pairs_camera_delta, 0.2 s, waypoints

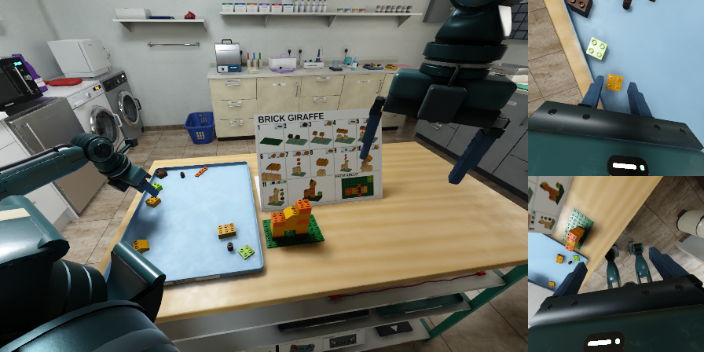R 218 -22 313, 0 81 59, 84 32 -43, 110. L -365 46 645, 13 53 84, 93 22 -29, 44. Base. Camera 483, 0 -81 -59

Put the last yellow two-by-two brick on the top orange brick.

R: position x=+0 y=+0 z=+0 | L: position x=+1 y=+18 z=+13 rotation rx=+0.0 ry=+0.1 rz=+0.1 | base forward=+0 left=+0 turn_left=+0.0
